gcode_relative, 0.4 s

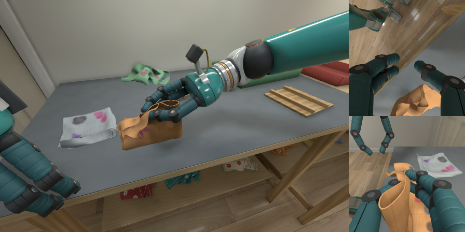R 429 -40 101, -4 93 -36, 100 6 5, 0, tips 0 -6 146, 12 5 147, -12 4 148. L 326 105 83, -10 -26 -96, 80 55 -23, 24, tips 0 21 146, 12 -20 147, -12 -20 146. Base. Head -15 38. Camera 192 -23 275, 76 -21 -62, -26 -97 0

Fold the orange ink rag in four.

T1 G91 G1 X26.4 Y0.3 Z-6.4 A-1.0 B13.5 C-1.3 S0.4
T2 G91 G1 X0.0 Y0.0 Z0.0 A0.0 B0.0 C0.0 S24.3
